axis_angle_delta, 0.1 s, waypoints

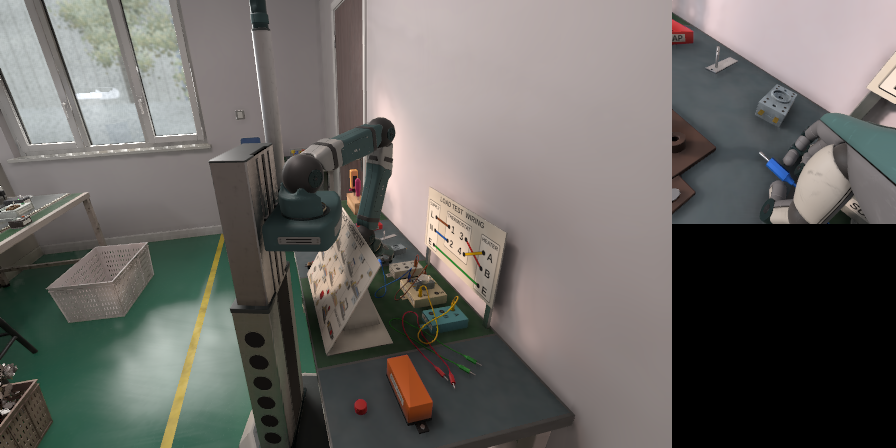R 290 314 796, -14 28 -95, 89 45 0, 12, tips 18 28 106, 17 66 108, 6 44 74. Base. Camera 234 -839 1491, -10 91 -40, 100 9 -4

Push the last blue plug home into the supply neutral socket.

position: 0.1 0.0 -0.2; rotation: -0.39 -0.55 -0.74 0.2; gripper: 0.5; thumb: 0.0 0.5 0.0; index: 0.0 -0.5 0.0; middle: 0.0 0.1 0.0
base: 0.0 0.0 0.0
